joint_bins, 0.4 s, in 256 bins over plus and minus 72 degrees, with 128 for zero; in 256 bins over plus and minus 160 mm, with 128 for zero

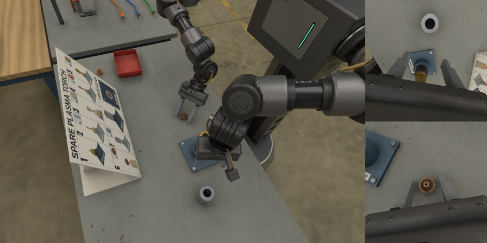R joints 83 14 -107 110 -53 -48 -34, 529 -7 867, 55 30 -78, 48 -88 0, 50. L joints 115 22 -128 83 -65 26 -152, 605 256 1011, 1 0 -100, 86 -51 0, 67. Torso joints 738. Camera 849 409 1629, -33 -43 -84, -86 50 8

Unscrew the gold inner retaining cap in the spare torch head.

128 128 128 128 128 128 128 117 132 121 134 143 130 126 122 146 128
